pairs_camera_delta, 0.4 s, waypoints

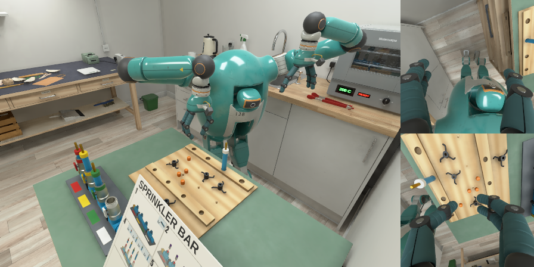R -13 -3 777, -10 86 49, -88 16 -45, 34, tips 0 -26 145, 12 25 146, -12 25 147. L 399 -191 882, -2 84 53, -93 18 -31, 126, tips 0 75 145, 12 -74 147, -12 -74 147. Base. Camera 635, 2 -84 -53

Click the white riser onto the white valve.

R: position x=+121 y=+31 z=+57 rotation rx=+0.2 ry=+0.0 rz=+0.1 thumb thumb_x=+0 thumb_y=+0 thumb_z=+0 index index_x=+0 index_y=+0 index_z=+0 middle middle_x=+0 middle_y=+0 middle_z=+0 | L: position x=+0 y=+1 z=+0 rotation rx=+0.1 ry=+0.0 rz=+0.1 | base forward=+0 left=+0 turn_left=+0.0
